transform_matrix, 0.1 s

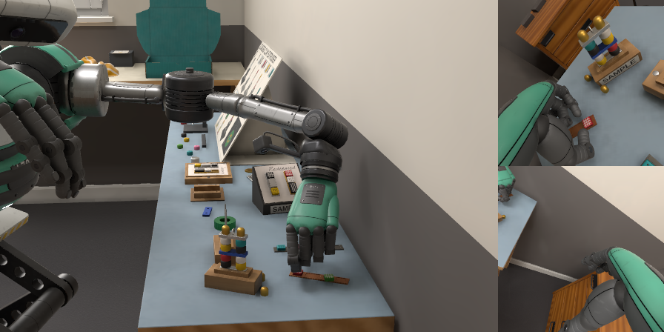R 373 -358 1056, 0 0 -100, 100 0 0, 96, tips 15 -12 123, 21 106 124, 4 106 125, -13 107 122, -28 104 102. L 633 -21 814, 1 5 -100, 10 99 5, 10, tips 18 -29 106, 18 -64 108, 6 -43 74, -10 -40 66, -21 -39 60. Base. Camera 706 -895 1249, -17 94 -30, 98 18 0
right matrix: 0.000 1.000 0.000 0.373 1.000 0.000 0.000 -0.358 0.000 0.000 -1.000 1.056; gripper: 0.096; thumb: 0.015 -0.012 0.123; index: 0.021 0.106 0.124; middle: 0.004 0.106 0.125; ring: -0.013 0.107 0.122; little: -0.028 0.104 0.102
left matrix: -0.994 0.105 0.011 0.633 0.105 0.993 0.052 -0.021 -0.005 0.053 -0.999 0.814; gripper: 0.010; thumb: 0.018 -0.029 0.106; index: 0.018 -0.064 0.108; middle: 0.006 -0.043 0.074; ring: -0.010 -0.040 0.066; little: -0.021 -0.039 0.060
base: 0.000 0.000 0.000

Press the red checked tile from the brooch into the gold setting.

right matrix: 0.000 1.000 0.000 0.373 1.000 0.000 -0.001 -0.357 -0.001 0.000 -1.000 1.056
left matrix: -0.994 0.106 0.011 0.633 0.106 0.993 0.052 -0.022 -0.005 0.053 -0.999 0.815; gripper: 0.009; thumb: 0.018 -0.029 0.107; index: 0.018 -0.064 0.107; middle: 0.006 -0.044 0.073
